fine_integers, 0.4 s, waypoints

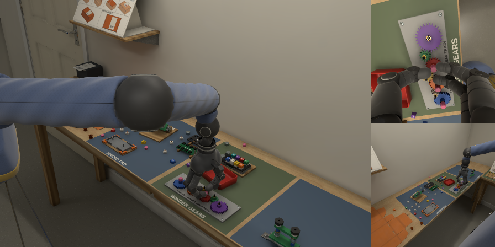R 734 -386 835, 0 0 -100, -99 -11 0, 5, tips 0 -15 158, 15 15 160, -15 10 159. Base. Camera 224 -1320 1699, 37 79 -49, 91 -42 1
73402,-38555,83500,-23378,20984,1,494,0,-1513,15828,1517,1467,16018,-1517,994,15917,0,0,0

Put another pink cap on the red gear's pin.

73431,-38570,83436,-23378,20983,4,1115,0,-1869,15834,1517,1859,16049,-1517,1357,15917,-3,-2,0
